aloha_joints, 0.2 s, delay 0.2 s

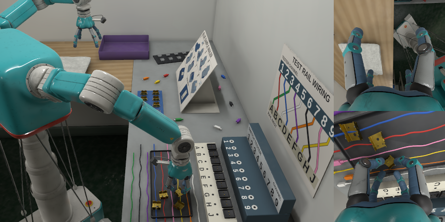R joints 40 116 -92 89 126 -46 -23, 194 -717 40, 0 0 -100, 98 -18 0, 33, tips 0 -23 123, 22 0 123, 0 23 123, -22 0 123. L joints 101 43 -68 99 -72 97 -11, 410 87 276, 0 0 -100, 0 -100 0, 126, tips 0 73 123, 73 0 123, 0 -73 123, -73 0 123. Torso joints 491. Base. Camera -362 -1168 870, 60 55 -58, 69 -73 2
[1.761, 0.748, -1.184, 1.727, -1.259, 1.701, -0.186, 1.00, 0.000, 0.073, 0.123, 0.073, 0.000, 0.123, 0.000, -0.073, 0.123, -0.073, 0.000, 0.123, 0.699, 2.032, -1.601, 1.549, 2.203, -0.805, -0.407, 0.26, 0.000, -0.023, 0.123, 0.022, 0.000, 0.123, 0.000, 0.023, 0.123, -0.022, 0.000, 0.123, 0.491, 0.000, 0.000, 0.000]

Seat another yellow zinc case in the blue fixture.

[1.761, 0.748, -1.184, 1.726, -1.259, 1.702, -0.186, 1.00, 0.000, 0.073, 0.123, 0.073, 0.000, 0.123, 0.000, -0.073, 0.123, -0.073, 0.000, 0.123, 0.695, 2.020, -1.605, 1.544, 2.204, -0.796, -0.407, 0.26, 0.000, -0.023, 0.123, 0.022, 0.000, 0.122, 0.000, 0.023, 0.123, -0.023, 0.000, 0.123, 0.491, 0.000, 0.000, 0.000]
